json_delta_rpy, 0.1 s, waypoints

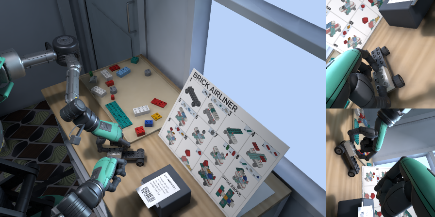R 533 -113 963, 61 35 -71, -14 93 34, 0, tips 21 44 80, 17 48 125, 6 44 75, -10 40 66, -22 39 60. L 489 41 875, 1 0 -100, -100 2 -1, 20, tips 16 -23 105, 17 -72 106, 6 -45 63, -10 -43 56, -22 -41 51. Base. Camera 622 -628 1717, 4 72 -69, 100 -6 0

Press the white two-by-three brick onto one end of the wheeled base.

{"right": {"position": {"x": 1.2, "y": -0.1, "z": 0.4}, "thumb": {"thumb_x": -0.2, "thumb_y": 0.4, "thumb_z": -0.4}, "index": {"index_x": -0.4, "index_y": -0.3, "index_z": 0.1}, "middle": {"middle_x": 0.0, "middle_y": 0.0, "middle_z": -0.1}, "ring": {"ring_x": 0.0, "ring_y": 0.0, "ring_z": -0.1}, "little": {"little_x": 0.0, "little_y": 0.0, "little_z": -0.1}}, "left": {"position": {"x": -0.6, "y": 0.0, "z": -0.9}, "rotation": {"roll": 0.3, "pitch": 0.4, "yaw": -0.2}, "grip": 0.05, "thumb": {"thumb_x": 0.7, "thumb_y": -9.6, "thumb_z": -1.7}, "index": {"index_x": 0.9, "index_y": 10.7, "index_z": -2.0}, "middle": {"middle_x": 0.0, "middle_y": 0.5, "middle_z": 0.6}, "ring": {"ring_x": -0.3, "ring_y": 0.6, "ring_z": 0.3}, "little": {"little_x": 0.4, "little_y": 0.0, "little_z": 0.0}}, "base": {"forward": 0.2, "left": -0.2, "turn_left": 0.0}}
